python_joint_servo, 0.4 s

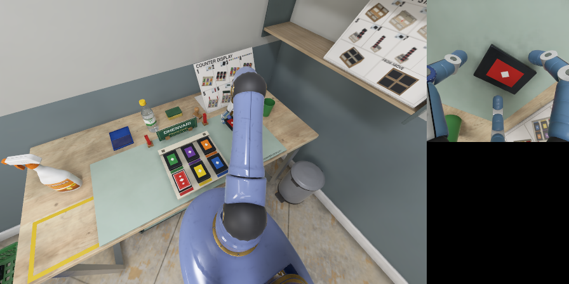R joints 33 56 0 72 1 52 -38, 547 -306 59, 0 2 -100, 100 9 0, 93, tips 0 -54 147, 47 27 147, -47 27 147. Torso joints 544. Base. Camera 5 116 780, 52 -28 -81, -47 -88 0
arm.servo_j([0.570, 0.981, 0.004, 1.255, 0.014, 0.914, -0.671])
arm.gripper.move(0.093)
arm.move_thumb(0.000, -0.054, 0.147)
arm.move_index(0.047, 0.027, 0.147)
arm.move_middle(-0.047, 0.027, 0.147)
torso.move(0.544)
base.move(0.000, 0.000, 0.000)

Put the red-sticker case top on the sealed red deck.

arm.servo_j([0.583, 1.022, 0.004, 1.211, 0.012, 0.912, -0.684])
arm.move_thumb(0.000, -0.055, 0.147)
arm.move_middle(-0.048, 0.027, 0.147)
